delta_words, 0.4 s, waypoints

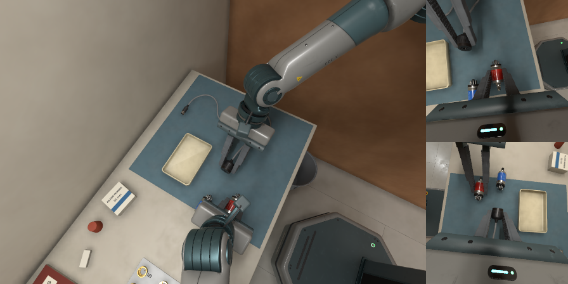R 35 591 184, -25 89 -38, -83 0 55, 31. L 44 630 72, 23 89 39, 85 0 -52, 31. Camera 650, -2 92 40, 100 2 0

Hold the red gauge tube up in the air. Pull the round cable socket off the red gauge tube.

R up 1 ccw 1 close 13 L near 1 tipaway 0 open 21
